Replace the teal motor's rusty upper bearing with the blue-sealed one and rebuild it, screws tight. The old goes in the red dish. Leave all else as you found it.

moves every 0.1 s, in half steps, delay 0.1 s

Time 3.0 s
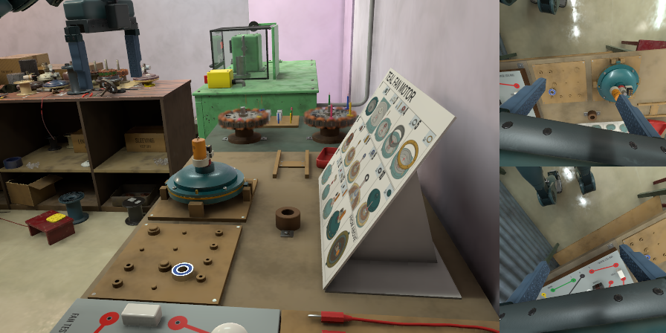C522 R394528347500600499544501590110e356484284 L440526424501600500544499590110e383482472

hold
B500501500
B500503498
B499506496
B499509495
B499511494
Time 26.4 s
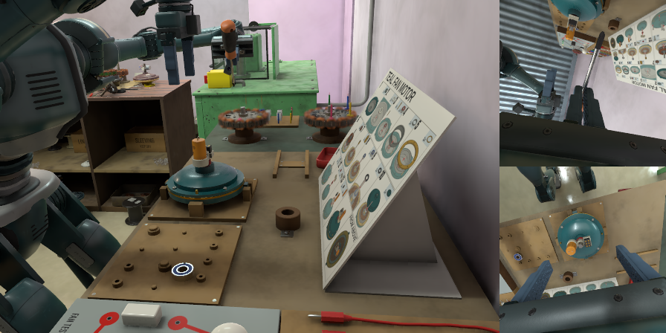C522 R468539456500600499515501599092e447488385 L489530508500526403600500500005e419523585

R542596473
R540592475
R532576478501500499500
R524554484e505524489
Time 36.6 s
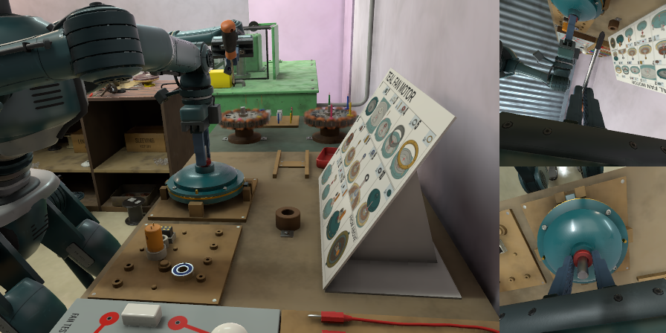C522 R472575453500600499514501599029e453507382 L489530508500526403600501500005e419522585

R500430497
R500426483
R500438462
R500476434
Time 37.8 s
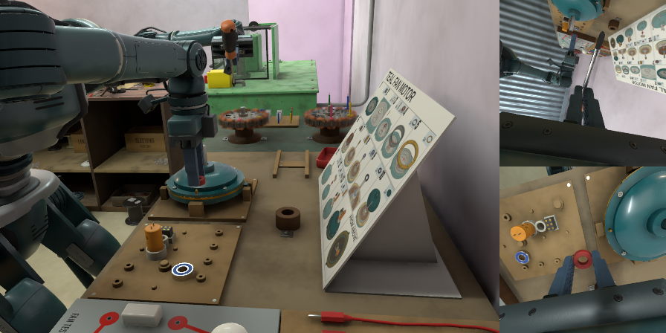C522 R472578418499600500514500599029e440512351 L489530508500526403600500500005e419523585

R501584496
R500562500
R499536501
R499516501
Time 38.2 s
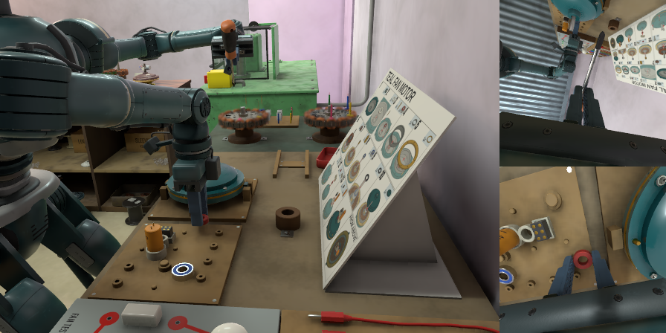C522 R472594416500600499514501599029e441519352 L489530508500526403600500500005e419523585

R501504501
hold
hold
R500496500
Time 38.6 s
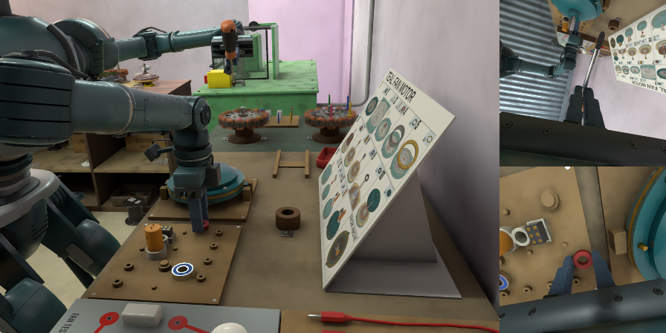C522 R472595417500600500514500599029e441520352 L489530508500526403600500500005e419523585

hold
hold
hold
R500504500500500500513
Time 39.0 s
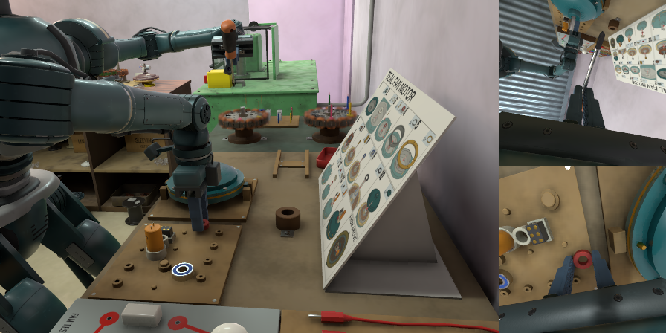C522 R472595417500600500514500599029e441519352 L489530508500526403600500500005e419523585

hold
hold
hold
R500498500
R500482500 L500506486
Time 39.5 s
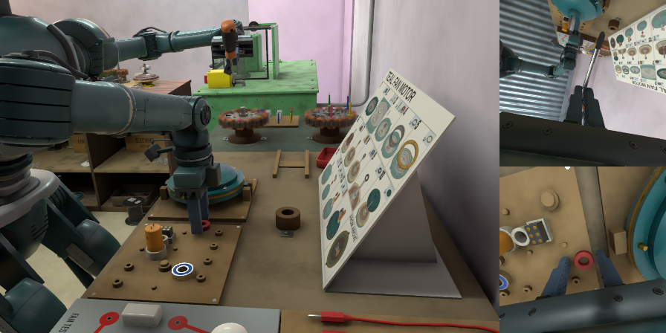C522 R472596417500600500514500599042e441520352 L489530508500526403600500500005e419523585

R500460500 L499516466
R500434500 L498528441
R500414500 L498536424
R504404501 L498542412
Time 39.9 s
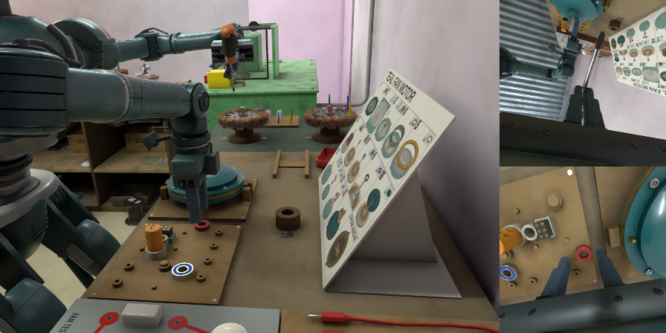C522 R472582417500600500514500599042e440514351 L489535496499526403600500499005e423524583

R510406501500500500513 L498542412
R517418505508494500500 L499542411
R522432512520488497500 L498542412
R527442515525484494500e484492482 L498542412499500499500
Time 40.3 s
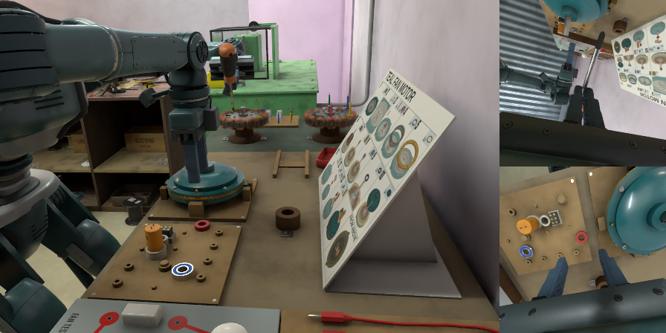C522 R474566418500600504511496599055e438508350 L489543479499526403600501499005e433529579

R532444516528482494500e487494485 L498540415e549536466
R534444516530480495500 L498534429e540534469
R534444516530480495500 L500522450e528524477
R534444516528480494500 L499510475
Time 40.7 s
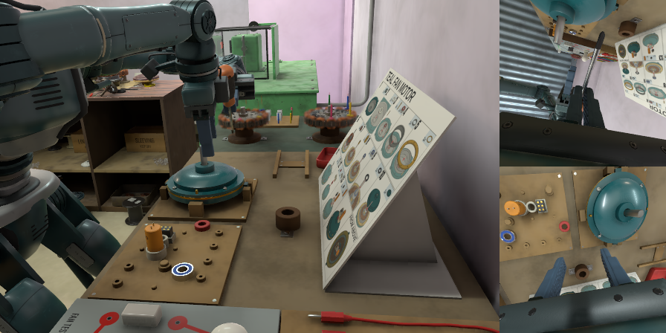C522 R482552422503596528495472596055e436508347 L489552462499526403600500499005e441535572

R536442517528480494500 L500504492
R534444519528482494500
R532444519528482494500
R526446525525484494500
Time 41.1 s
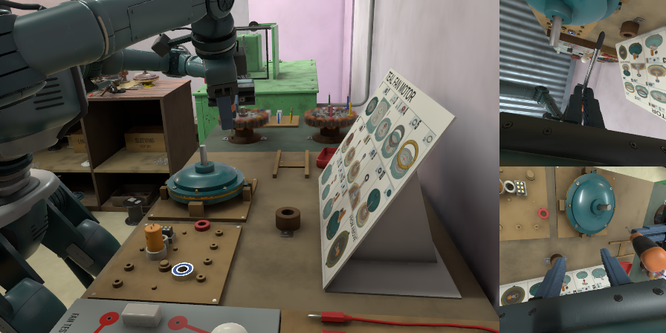C522 R489542425502589545482456588055e437509348 L488552461500526403600500500005e442535572

R516448532521486495500
R500450552513492498500
R486452567
R482458566501500499500e517466535
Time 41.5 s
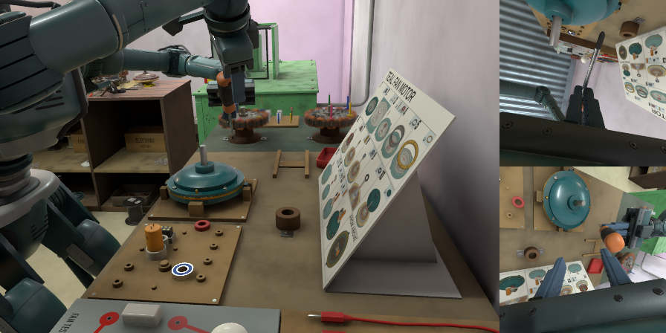C522 R491530434500582557474445580055e441507354 L489552461500526403600500500005e442535572

R484470549
R491484527
hold
hold
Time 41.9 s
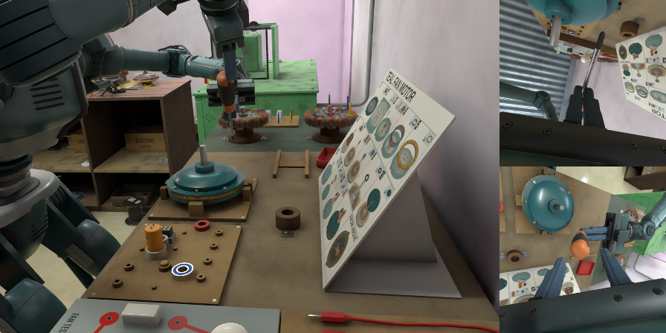C522 R488525443500582557473445579055e443504358 L488552461500526403600500499005e442535572

hold
hold
R497516503498492496491
R494532506500486492500
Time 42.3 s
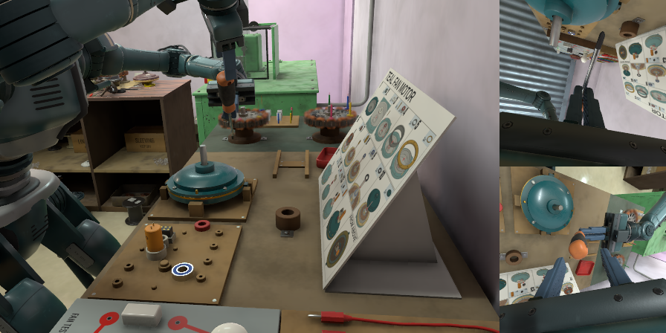C522 R488527443500583556469446579049e443504357 L488552461500526403600500500005e442535572

R495544517500484492500
R498548528500484489500
R500552535500484489500
R500550535500484489500
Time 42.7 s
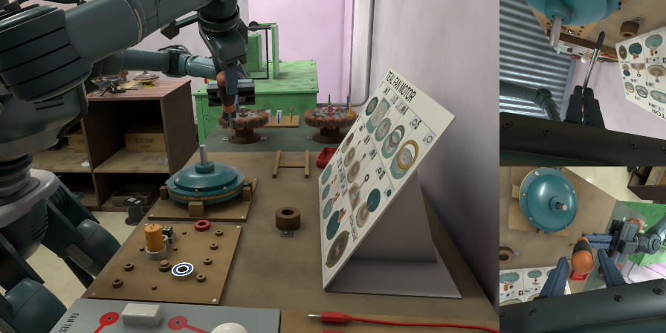C522 R487536448500583556458449575046e445510359 L488552461500526403600500500005e442535572

R499544530501486490500
R501534523501490493500
R499518513500494497500
R500506506
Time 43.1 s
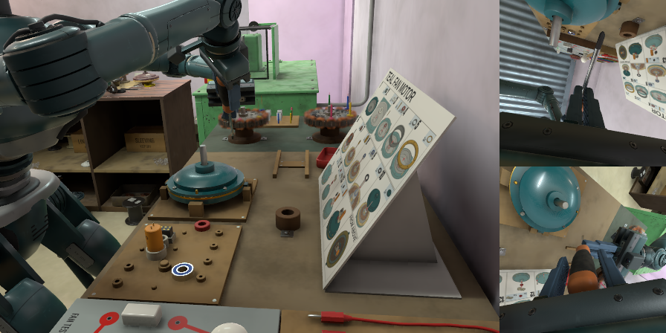C522 R487543453499583556449451571046e447514362 L489552461500526403600500500005e442535572

R500500500
R500500500500500500460
R500498500500500500460
R500500500500500500460
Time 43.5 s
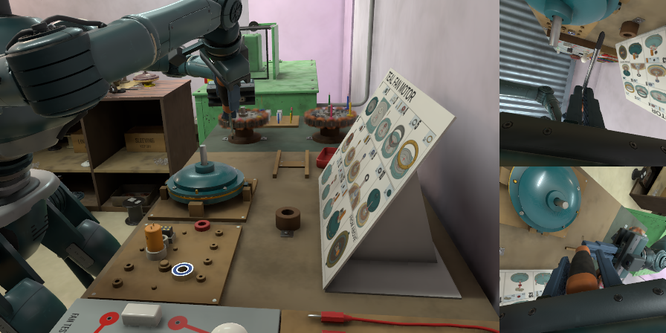C522 R487544453499583556449451571032e447514362 L489552461500526403600500500005e442535572

hold
hold
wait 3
L500500500500500500517
hold
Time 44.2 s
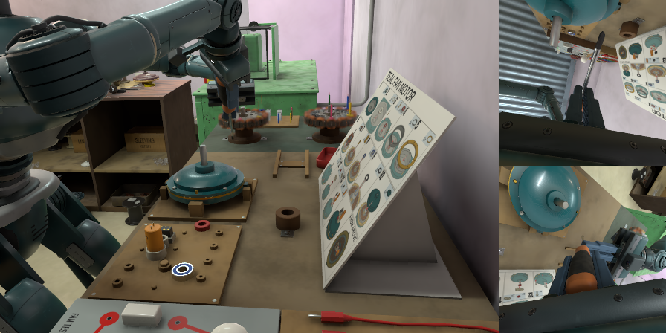C522 R487544453499583556449451571029e447514362 L489552461499526403600500499009e442535572

hold
R500498500
hold
hold
L499496513
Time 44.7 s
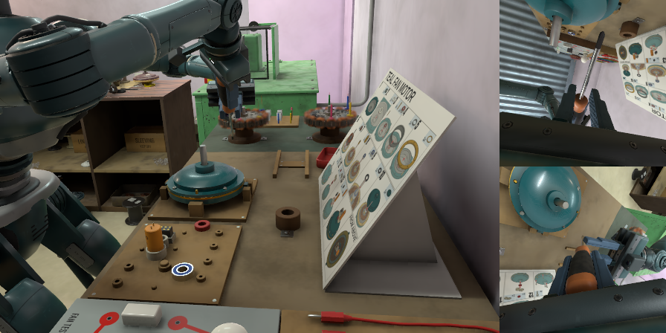C522 R487544453499583556449451571029e447514362 L488552461499526403600500499022e442535572

L500490535
L500488552503500500508
L502488562504500501500
R500500503496508502500 L502492559511496503500
